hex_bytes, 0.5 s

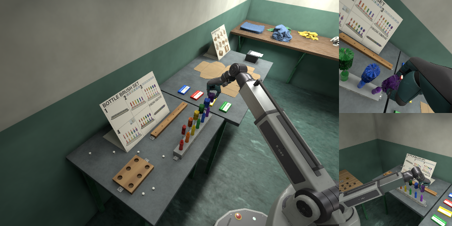R 290 670 929, 4 100 -2, -74 4 67, 12, tips 17 23 122, 15 67 123, 7 32 69, -8 29 64, -17 31 56. Base. Camera 874, 4 66 75, 100 -6 0

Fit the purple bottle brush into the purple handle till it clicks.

80D802831800800800FFF7CB71B8937C28E9899800800800800800800800800800800800800
